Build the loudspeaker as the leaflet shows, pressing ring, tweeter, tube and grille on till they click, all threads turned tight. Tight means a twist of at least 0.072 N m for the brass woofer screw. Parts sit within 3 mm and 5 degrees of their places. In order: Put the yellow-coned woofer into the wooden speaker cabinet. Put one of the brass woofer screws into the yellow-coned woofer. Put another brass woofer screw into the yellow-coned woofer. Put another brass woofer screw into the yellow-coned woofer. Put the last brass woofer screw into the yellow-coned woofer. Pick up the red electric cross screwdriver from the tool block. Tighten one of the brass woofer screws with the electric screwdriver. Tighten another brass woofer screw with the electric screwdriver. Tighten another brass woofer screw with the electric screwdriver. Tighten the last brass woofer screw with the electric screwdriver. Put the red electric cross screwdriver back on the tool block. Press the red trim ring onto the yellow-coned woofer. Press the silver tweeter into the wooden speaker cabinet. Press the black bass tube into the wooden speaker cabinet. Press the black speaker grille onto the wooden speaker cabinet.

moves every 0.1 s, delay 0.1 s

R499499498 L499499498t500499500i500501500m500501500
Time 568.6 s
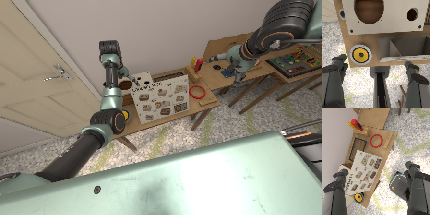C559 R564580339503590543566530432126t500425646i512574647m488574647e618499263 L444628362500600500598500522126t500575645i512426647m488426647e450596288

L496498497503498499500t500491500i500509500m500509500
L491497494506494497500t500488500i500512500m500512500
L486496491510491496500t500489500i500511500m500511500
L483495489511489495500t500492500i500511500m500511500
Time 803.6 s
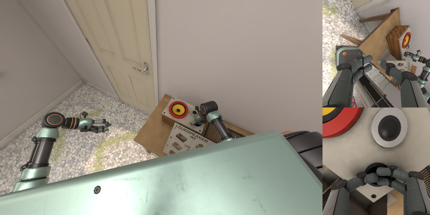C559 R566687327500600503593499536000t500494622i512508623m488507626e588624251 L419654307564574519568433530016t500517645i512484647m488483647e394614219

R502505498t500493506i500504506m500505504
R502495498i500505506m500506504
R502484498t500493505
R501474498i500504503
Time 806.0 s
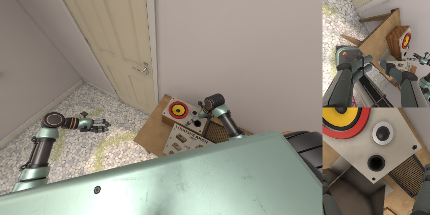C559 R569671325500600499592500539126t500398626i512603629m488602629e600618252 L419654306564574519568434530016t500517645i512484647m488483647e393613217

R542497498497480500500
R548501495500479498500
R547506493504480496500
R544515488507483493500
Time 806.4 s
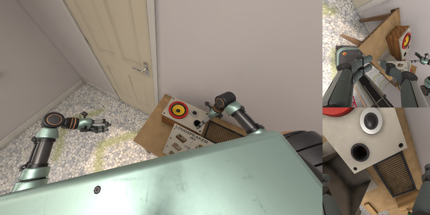C559 R586671324502600498578500563126t500398626i512603629m488602629e619601252 L419653306564574519568434530016t500517645i512484647m488483647e392613216

R541522485509486492500
R536528486506488496500
R534533488501488500500
R534537489497489503500
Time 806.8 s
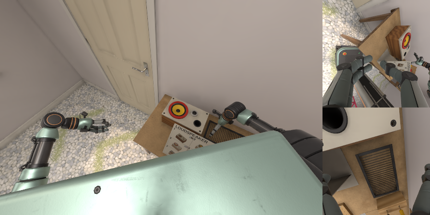C559 R605684319508599508561489579126t500398626i512603629m488602629e626591248 L419653306564574519568434530016t500517645i512484647m488483647e393613217

R532538490495490505500
R528535490495491505500
R524533490496493504500
R517526491498496503500
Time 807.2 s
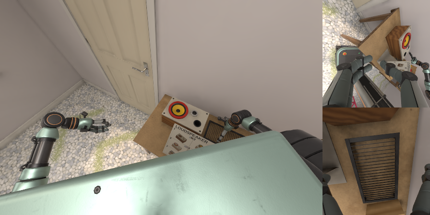C559 R615697315502600502551498586126t500398626i512603629m488602629e621598247 L418653306564575519569434530016t500517645i512484647m488483647e392613217

R511517493499498501500
R505508496
R502502498
hold
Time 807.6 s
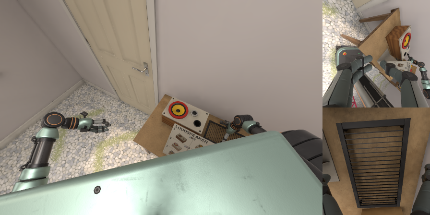C559 R620704313500600500549500587126t500398626i512603629m488602629e619601247 L418654306564575519569434530016t500517645i512484647m488483647e393613217

R500499499
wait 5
R499499499
hold
hold
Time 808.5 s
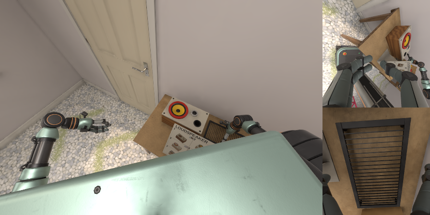C559 R619704313500600500549500587126t500398626i512603629m488602629e619601247 L419653306564575519568434530016t500517645i512484647m488483647e393613217

hold
R504506496
R509514492500499500500
R514519489
R516520490
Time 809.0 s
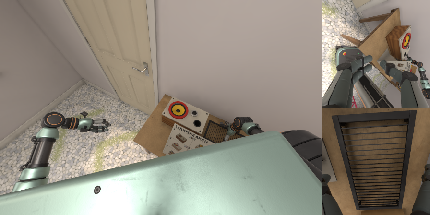C559 R624710310500600500549500587126t500398626i512603629m488602629e617603247 L419654306564575519569434530016t500517645i512484647m488483647e393613217

R516520490
R513519491
R508516495
R503512498
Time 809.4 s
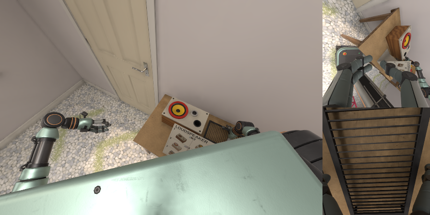C559 R628718308500600500549500587126t500398626i512603629m488602629e613608249 L418654306564575519569434530016t500517645i512484647m488483647e393613217

R500506499
hold
hold
hold
hold
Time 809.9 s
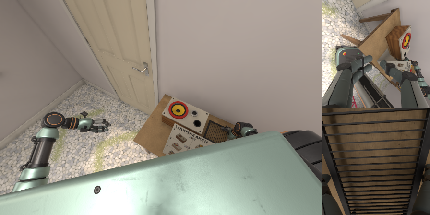C559 R628719308500600500549500587126t500398626i512603629m488602629e611609249 L418654306564575519569434530016t500517645i512484647m488483647e393613217

Rt500504504i500495503m500495503
Rt500505505i500494504
Ri500495503m500495503
Rt500502501i500501499m500499501
Rt500506504i500498502m500497503
Rt500511507i500494504m500493505
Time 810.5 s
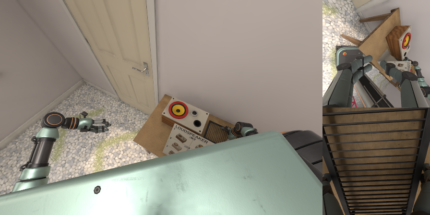C559 R628719308500600500549500587126t500402629i512600631m488599631e612609249 L419654306564575519568434530016t500517645i512484647m488483647e393613217

R500498499t500512508i500491507m500489507
R501491499t500512508i500491507
R501480499i500491506m500489507
R502466502499500502500t500512508
R504456504496499504500
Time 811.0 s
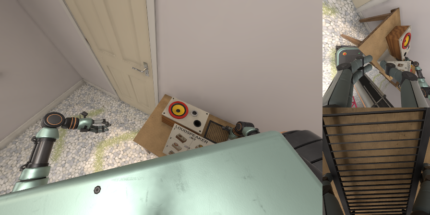C559 R628714307500600500549500587126t500403629i512597633m488597632e617603247 L418653306564575519568434530016t500517645i512484647m488483647e393613216

R507449507494498507500
R507448509492498508500
R503446513492498508500
R495448516492498508500
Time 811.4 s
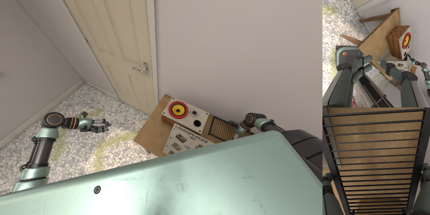C559 R631693311491599491546513588126t500403630i512597632m488597632e628586254 L418653306564575519569434530016t500517645i512484647m488483647e392613217

R481455519494499506500
R468463521497500504500
R459471521
R456477521
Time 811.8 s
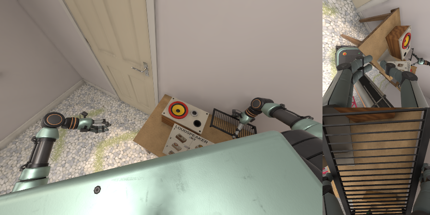C559 R619674320484597483544522587126t500403630i512597632m488597632e631580259 L418653306564575519569434530016t500517645i512484647m488483647e392613216

R453483520502501500500
R452486520503501499500
R450489520503501498500
R449490520503501498500
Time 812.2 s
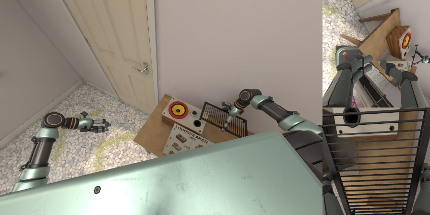C559 R601669328485598486545519587126t500403630i512597632m488597632e624593261 L418653306564575519569434530016t500517645i512484647m488483647e392613216

R450492519504501498500
R449493519504501498500
R448495518503501497500
R447497517503501496500
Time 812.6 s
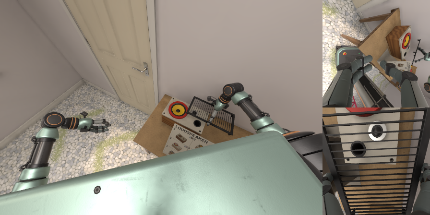C559 R580666337488599491547514587126t500403630i512597632m488597632e606611266 L419653306564575519569434530016t500517645i512484647m488483647e393613216

R447502514504501495500t500511507i500491506
R448506512505501495500
R450512509504501495500
R457516506504501494500
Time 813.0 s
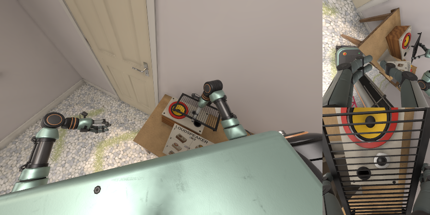C559 R556669344495600497549505587126t500403630i512597632m488597632e578625269 L419654306564575519569434530016t500517645i512484647m488483647e393613216

R470517504503500495500
R483514502
R494509500501500499500
hold
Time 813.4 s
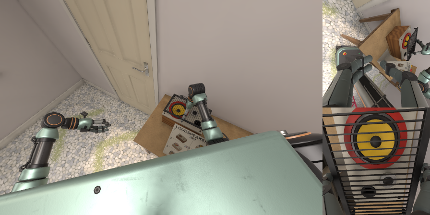C559 R547675345500600500549500587126t500403630i512597632m488597632e565627268 L419654306564574519568434530016t500517645i512484647m488483647e393613216

R502500499
hold
hold
hold
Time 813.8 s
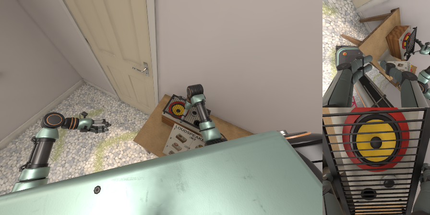C559 R547676345500600500549500587126t500403630i512597632m488597632e564627268 L419654306564575519568434530016t500517645i512484647m488483647e393613216

R502503501
R503508501
R503510501
R502510499
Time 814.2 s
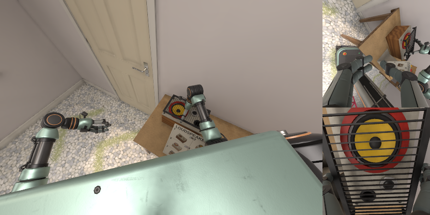C559 R547678346500600500549500587126t500403630i512597632m488597632e564627268 L419654306564574519568434530016t500517645i512484647m488483647e393613216

R501508499
R500506499t500510506m500489507
R500505499
R500504499
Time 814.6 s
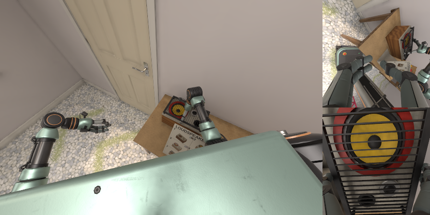C559 R547682346500600500549500587126t500402629i512597632m488597632e564627268 L419654306564574519568434530016t500517645i512484647m488483647e393613216

hold
R501500499
hold
hold
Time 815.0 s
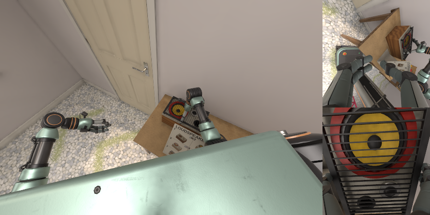C559 R547683346500600500549500587126t500402629i512597633m488596633e564627267 L419654306564574519568434530016t500517645i512484647m488483647e393613216

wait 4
R502499499
hold
hold
Rt500508506i500494504m500493505
Rt500503502i500498502m500498502
Rt500499499i500501499m500501499
R501499499t500498498i500503498m500503498
Rt500498498i500503498m500503498
hold
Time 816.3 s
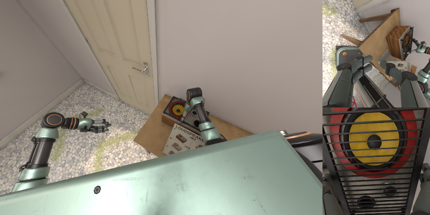C559 R548683346500600500549500587126t500400627i512599631m488599631e564627268 L419654306564574519568434530016t500517645i512484647m488483647e393613216

Rm500502498
Rt500499499i500501499m500502499
Ri500501499
R501496499m500501499
R501492499i500501499
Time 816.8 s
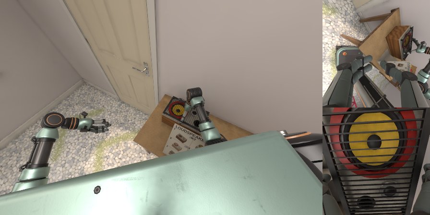C559 R548682346500600500549500587126t500399626i512602629m488602629e564627268 L419654306564574519568434530016t500517645i512484647m488483647e393613216

R501490499
R501489499
R501489499t500499500
R501490498
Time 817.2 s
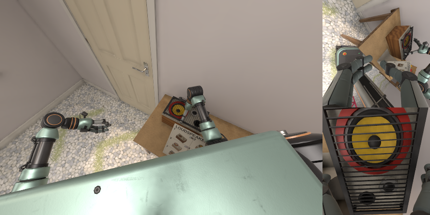C559 R548678346500600500549500587126t500398626i512602629m488601630e565627268 L419654306564574519568434530016t500517645i512484647m488483647e393613216

R501494498
hold
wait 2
Rt500509508i500490506m500490506
Rt500512510i500487508m500487508
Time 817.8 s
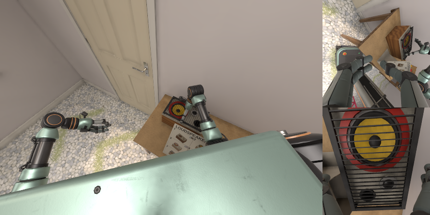C559 R548677345500600500549500587126t500399627i512600630m488599631e565627268 L419654306564574519568434530016t500517645i512484647m488483647e393613216

Rt500512510i500487509m500487509
Ri500490507m500494504
Rt500507505i500494504m500495504
Rt500506503i500495502m500495502
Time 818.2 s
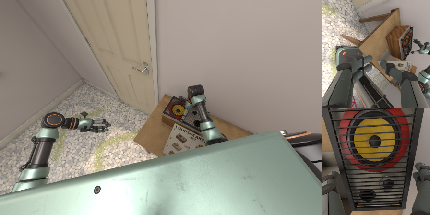C559 R548677345500600500549500587126t500410637i512587639m488588638e565627268 L419654306564574519568434530016t500517645i512484647m488483647e393613216

Rt500514507i500490505m500488506
Rt500501501i500500501m500499501
R500501499
R500504499i500504498
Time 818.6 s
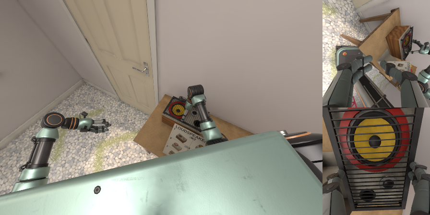C559 R548677345500600500549500587126t500418641i512582642m488582642e565627268 L419654306564574519568434530016t500517645i512484647m488483647e393613216

R500507499
R501508499
R501508499
R501511499
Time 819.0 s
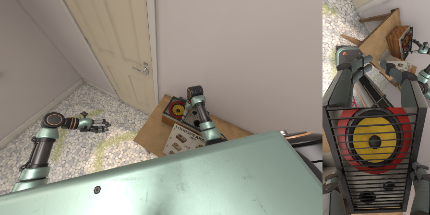C559 R548679346500600501549499587126t500413639i512585640m488585640e565627269 L419654306564574519568434530016t500517645i512484647m488483647e393613217

R501514499499500500500
R501517499m500499500
R501519498t500503501i500499500
R501522498
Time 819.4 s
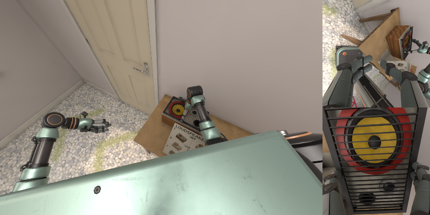C559 R548680348500600501549499587126t500412638i512585640m488585640e565627270 L419654307564574519568433530016t500517645i512484647m488483647e393614218

R501523498i500499501
Rt500509505i500494503m500494503
Rt500523510i500483507m500483507
Rt500538513i500471510m500471510
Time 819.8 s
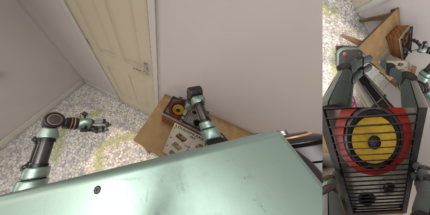C559 R548680348500600502549498587126t500412636i512584640m488584640e565627271 L419654307564574519568433530016t500517645i512484647m488483647e394614219

Rt500542513i500468510m500468510
Rt500542513
hold
R501519497t500537512i500473509m500473509
R501510497497500500500t500520508i500487505m500487505
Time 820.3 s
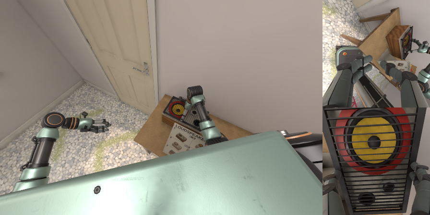C559 R548679348500600501549499587126t500414639i512582641m488582641e565627271 L419654307564574519568433530016t500517645i512484647m488483647e393614219

R504498496498499501500t500501501i500502499m500502499
R510486494501498503500t500493496i500507496m500507496
R521475491507497505500t500488493i500511494m500511494
R533467487515496507500i500508496m500508496
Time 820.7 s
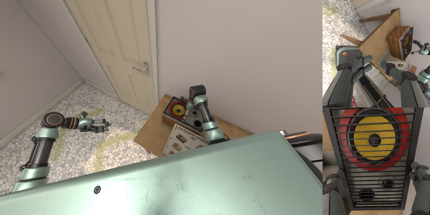C559 R552674344496600503547499588126t500412637i512587638m488587638e573627264 L419654306564574519568434530016t500517645i512484647m488483647e393613215

R537465484518497506500t500497498i500503498m500503498
R533463486518500504500
R526463491516503502500
R518467494514504500500
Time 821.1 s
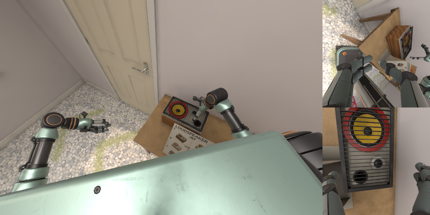C559 R565657340491595531548477585126t500409635i512590636m488590636e605614254 L418653307564575519569434530016t500517645i512484647m488483647e392613217

R512472494514504499500
R508477493513503499500
R504484494509502499500
R502492496
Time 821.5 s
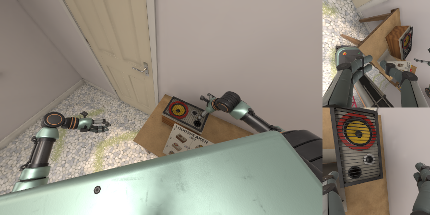C559 R568649338494589545551464578126t500409635i512590636m488590636e624594252 L419653306564574519568434530016t500517645i512484647m488483647e393613216

hold
hold
hold
hold
